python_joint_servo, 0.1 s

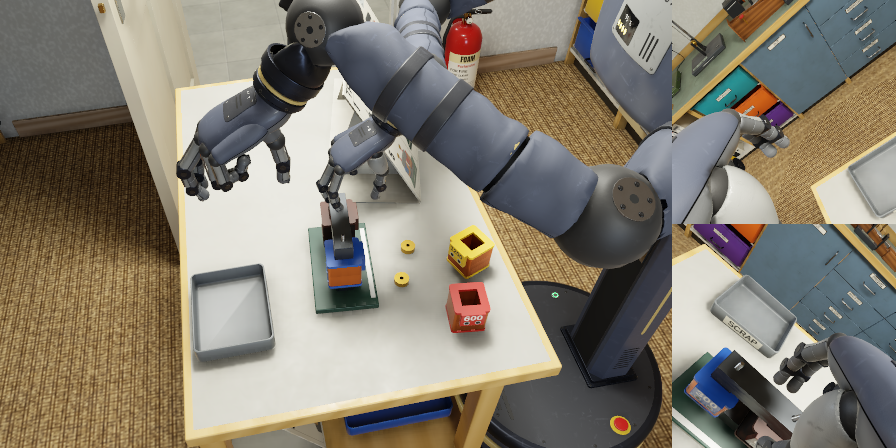R joints 58 18 -72 102 26 -88 68, 535 14 179, 0 1 -100, 99 10 0, 48, tips 15 15 124, 24 78 125, 7 79 125, -10 40 66, -21 39 60. L joints 86 27 -63 74 54 -84 39, 699 164 391, 0 0 -100, -100 0 0, 80, tips 15 1 124, 24 -94 126, 6 -94 125, -10 -40 66, -21 -39 59. Torso joints 805. Base. Camera 664 689 888, -9 -66 -75, -99 17 -3
right.servo_j([1.008, 0.306, -1.265, 1.781, 0.459, -1.535, 1.183])
right.gripper.move(0.048)
right.move_thumb(0.015, 0.015, 0.124)
right.move_index(0.024, 0.078, 0.125)
right.move_middle(0.007, 0.079, 0.125)
right.move_ring(-0.010, 0.040, 0.066)
right.move_little(-0.021, 0.039, 0.060)
left.servo_j([1.496, 0.476, -1.103, 1.285, 0.946, -1.473, 0.689])
left.gripper.move(0.080)
left.move_thumb(0.015, 0.001, 0.124)
left.move_index(0.024, -0.094, 0.126)
left.move_middle(0.006, -0.094, 0.125)
left.move_ring(-0.010, -0.040, 0.066)
left.move_little(-0.021, -0.039, 0.059)
torso.move(0.805)
base.move(0.000, 0.000, 0.000)

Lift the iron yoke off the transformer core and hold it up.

right.servo_j([1.028, 0.231, -1.255, 1.663, 0.422, -1.592, 1.266])
right.gripper.move(0.049)
left.servo_j([1.496, 0.476, -1.103, 1.287, 0.946, -1.474, 0.690])
left.move_index(0.024, -0.094, 0.125)
